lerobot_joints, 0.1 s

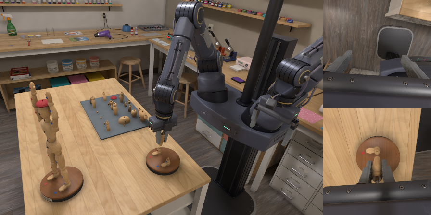R joints -29 53 -14 99 -13 37 -54, 458 -53 108, 0 0 -100, -99 10 0, 20. L joints 1 -14 0 137 -23 59 13, 240 255 265, 0 0 -100, 0 -100 0, 110. Torso joints 592. Base. Camera 923 499 707, -54 -66 -52, -80 60 7
{"right_j1.pos": -29.3, "right_j2.pos": 52.6, "right_j3.pos": -14.2, "right_j4.pos": 98.7, "right_j5.pos": -12.6, "right_j6.pos": 37.3, "right_j7.pos": -53.8, "right_grip.pos": 18, "left_j1.pos": 0.5, "left_j2.pos": -13.9, "left_j3.pos": 0.4, "left_j4.pos": 137.4, "left_j5.pos": -23.5, "left_j6.pos": 58.7, "left_j7.pos": 12.6, "left_grip.pos": 100, "t1.pos": 591.6, "forward.pos": 0.0, "left.pos": 0.0, "turn_left.pos": 0.0}

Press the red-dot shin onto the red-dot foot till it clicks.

{"right_j1.pos": -28.9, "right_j2.pos": 52.8, "right_j3.pos": -14.2, "right_j4.pos": 98.9, "right_j5.pos": -12.7, "right_j6.pos": 36.8, "right_j7.pos": -54.0, "right_grip.pos": 0, "left_j1.pos": 0.5, "left_j2.pos": -13.9, "left_j3.pos": 0.4, "left_j4.pos": 137.4, "left_j5.pos": -23.5, "left_j6.pos": 58.7, "left_j7.pos": 12.6, "left_grip.pos": 100, "t1.pos": 591.6, "forward.pos": 0.0, "left.pos": 0.2, "turn_left.pos": 0.0}
